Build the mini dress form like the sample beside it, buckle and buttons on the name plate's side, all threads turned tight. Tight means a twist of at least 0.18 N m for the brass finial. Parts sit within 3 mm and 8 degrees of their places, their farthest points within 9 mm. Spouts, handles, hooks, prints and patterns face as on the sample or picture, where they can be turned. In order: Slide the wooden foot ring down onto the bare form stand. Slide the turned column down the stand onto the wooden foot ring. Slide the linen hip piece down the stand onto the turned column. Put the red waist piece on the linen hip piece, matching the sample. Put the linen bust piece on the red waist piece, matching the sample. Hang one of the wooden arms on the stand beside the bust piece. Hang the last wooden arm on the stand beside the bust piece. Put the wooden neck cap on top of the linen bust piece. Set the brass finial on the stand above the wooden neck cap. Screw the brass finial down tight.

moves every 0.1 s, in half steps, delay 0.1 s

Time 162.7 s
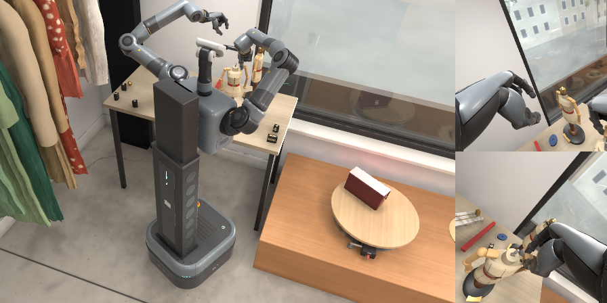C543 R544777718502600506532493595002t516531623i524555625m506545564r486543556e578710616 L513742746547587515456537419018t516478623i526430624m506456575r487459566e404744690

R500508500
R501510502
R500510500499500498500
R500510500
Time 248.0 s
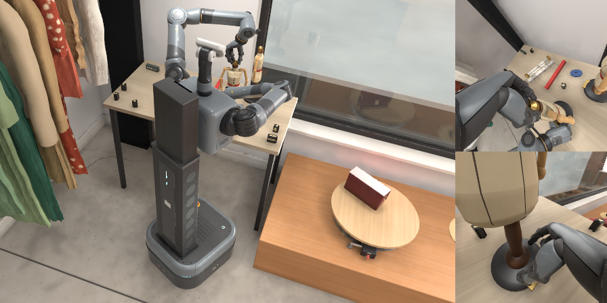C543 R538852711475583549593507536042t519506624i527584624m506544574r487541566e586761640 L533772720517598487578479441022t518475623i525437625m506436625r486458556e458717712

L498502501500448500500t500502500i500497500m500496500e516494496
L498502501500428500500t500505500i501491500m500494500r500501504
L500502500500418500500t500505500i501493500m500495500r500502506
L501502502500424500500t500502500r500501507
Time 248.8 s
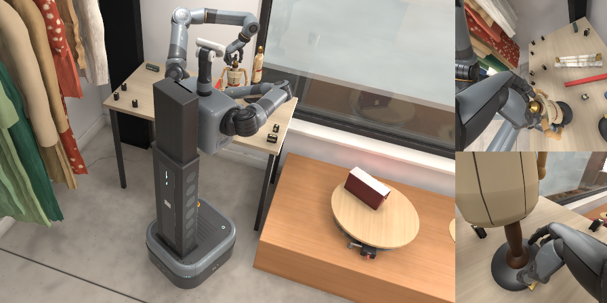C543 R538852711475584549593507536041t519506624i527584625m506544574r487541566e586761640 L532772720521598504597479515035t517479623i526428625m506428625r487459565e464716711

hold
L500502506t500498500i500503500m500503500r500500501
L500502506497500499500t500495500i499506500m500505500
Lm500505500
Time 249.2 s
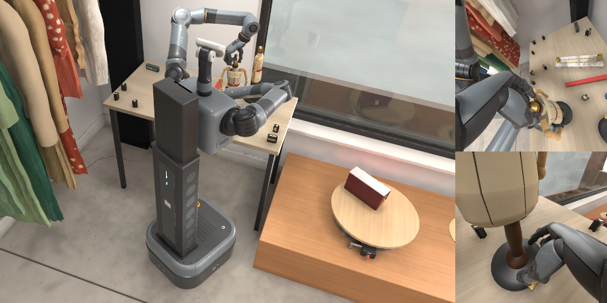C543 R538852711475583549593507536041t519506624i527584625m506544574r487541566e586761640 L532772720521598504596479515032t517478623i526430625m506430625r487460567e464716712

Lt500501500i499506500m500505500
Li499506500m500505500
Li499506500m500505500
Li499506500m500505500
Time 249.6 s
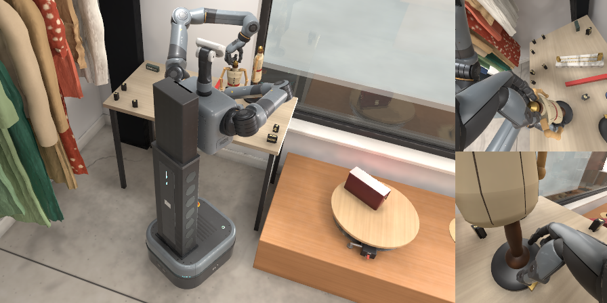C543 R538852711475583549593507536041t519506624i527584625m506544574r487541566e586761640 L532772720521598503596478516024t517478624i525438625m506436625r487460567e463716712

Li499506500m500505500
Lt500494499i500504499m500503499
Lt501482496i499508496m500507496r500500497
Lt502471491i499513494m500512493
Lt502476493i499511495m500510494r500500497
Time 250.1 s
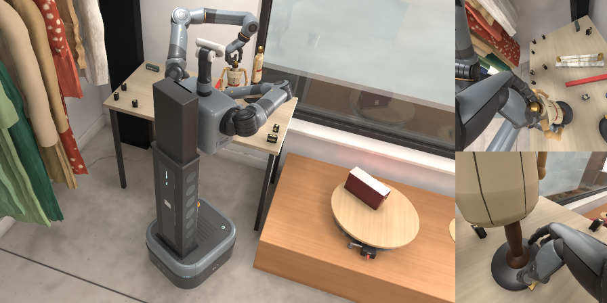C543 R538852711475584549593507536041t519506624i527584625m506544574r487541566e586761640 L532772720521598503596478516020t517477623i525442625m506439625r487460566e463716712

L501500504500504500500t502479494m500510495r500500497
L501500504500514500500m500510496r500500497
L501502504500524500500i499511496r500500497
L501502504500530500500
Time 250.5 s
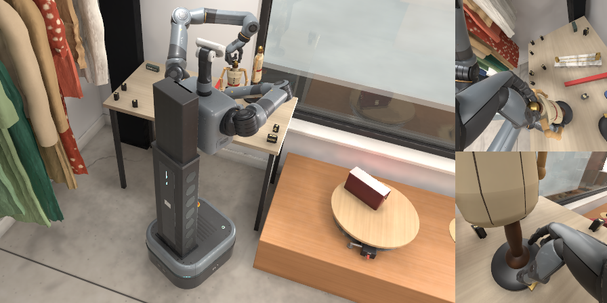C543 R538852711475583549593507536041t519506624i527584625m506544574r487541566e586761640 L532772720521598502597478511018t517475623i525442624m506439624r487460562e463716712

L501502504500530500500r500500497
L501502502500530500500
L501502502500532500500t502476493i499512495m500511495r500499498
L501502502498532501500t502473491i499514494m500512494
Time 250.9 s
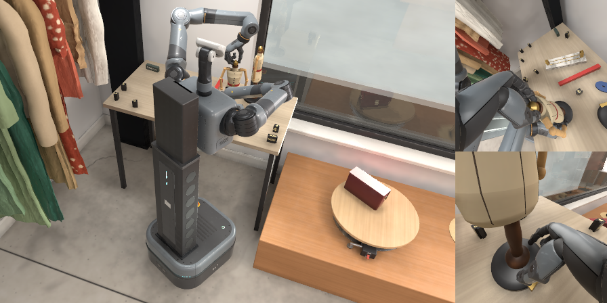C543 R538852711475583549593507536042t519506624i527584624m506544574r487541566e586761640 L532772720521598497597478489018t518475623i525442624m506440624r487460559e462717712

L501502502498530501500t502470490i499515494m500514493r500499499
L501502502500530500500r500499499
L500502500500532500500m500513494r500499499e490494495
L498502501500532500500r500499499
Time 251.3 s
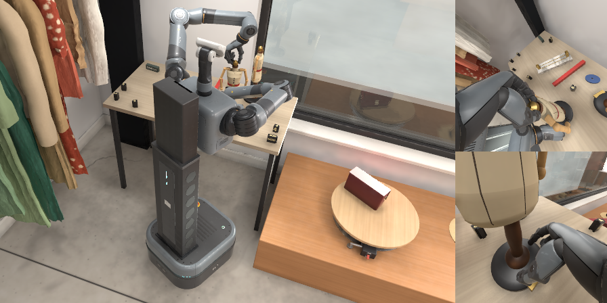C543 R538852711475583549593507536042t519506624i527584624m506544574r487541566e586761640 L533772721520598492592478467018t518475623i525442624m506440624r487458557e461717712

L498502501500528500500
L498502501501518502500
hold
hold
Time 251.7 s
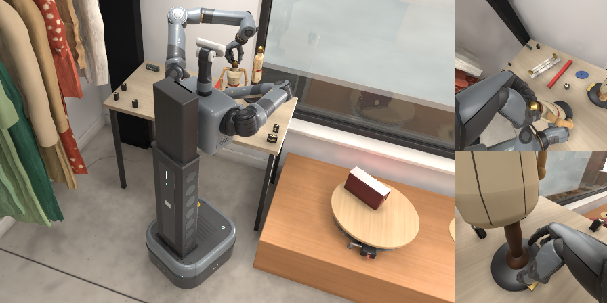C543 R538852711475583549593506536042t519505624i527584624m506544574r487541566e586761640 L533772721518598489584479450018t518475623i525442624m506440624r486457556e459716711

L498502501498512501500
L498502501498526501500
L498502501498530501500
L498502501498530501500t501471490
